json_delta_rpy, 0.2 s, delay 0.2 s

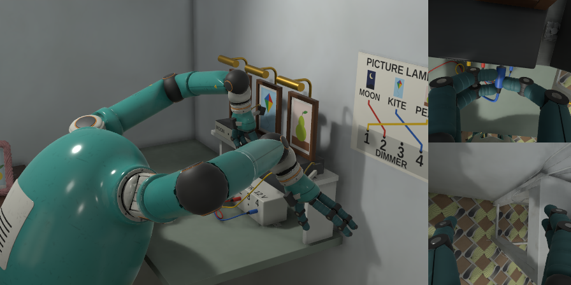R 421 -452 194, 47 -31 -83, 5 -92 38, 126, tips 0 -75 146, 12 74 147, -12 74 147. L 504 -13 216, 20 1 -98, 1 -100 0, 6, tips 0 12 129, 12 -11 130, -12 -10 130. Base. Camera -393 -1298 822, 48 81 -34, 86 -52 0

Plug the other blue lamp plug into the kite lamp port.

{"left": {"position": {"x": 2.3, "y": -0.3, "z": 0.0}, "grip": 0.00}}
